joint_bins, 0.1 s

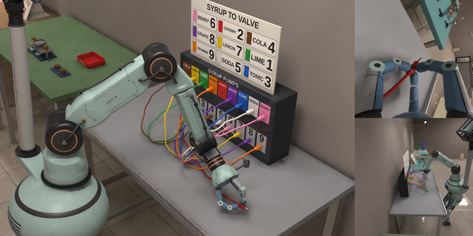R joints 26 45 110 80 -47 38, 395 -411 44, -1 -82 -57, -88 -26 40, 13, tips 0 -16 132, 11 6 130, -13 8 132. Torso joints 305. Base. Camera -477 -1204 1101, 52 68 -52, 79 -61 0

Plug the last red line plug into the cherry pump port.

129 124 139 106 123 139 1 128 128 128 128 128 128 129 128 127 128 128 128 128
